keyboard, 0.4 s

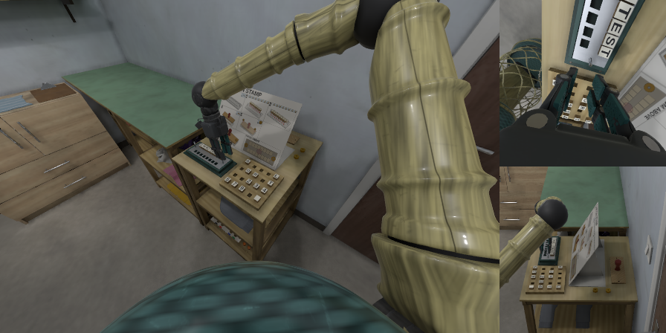R -110 457 532, 18 98 -13, 61 0 79, 29. Head -5 46. Camera 563, 0 71 70, 100 0 0

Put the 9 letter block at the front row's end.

> d30 s54 i9 j12
